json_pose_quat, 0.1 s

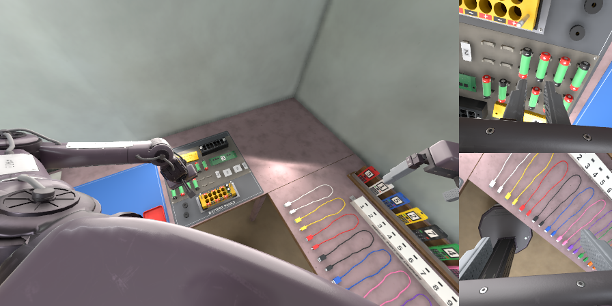R 418 -324 1256, 0 0 -100, 0 -100 0, 110. L 362 311 932, 21 9 -97, -77 63 -11, 21. Base. Head 20 54. Camera 123 25 1609, 54 20 -81, 34 -94 0
{"right": {"position": [0.418, -0.324, 1.256], "rotation": [0.000, 1.000, 0.000, -0.001], "gripper": 0.110}, "left": {"position": [0.362, 0.311, 0.932], "rotation": [0.116, -0.430, 0.896, -0.003], "gripper": 0.021}, "base": [0.000, 0.000, 0.000], "head": [0.351, 0.950]}

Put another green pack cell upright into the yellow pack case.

{"left": {"position": [0.359, 0.319, 0.897], "rotation": [0.121, -0.375, 0.918, 0.047]}}
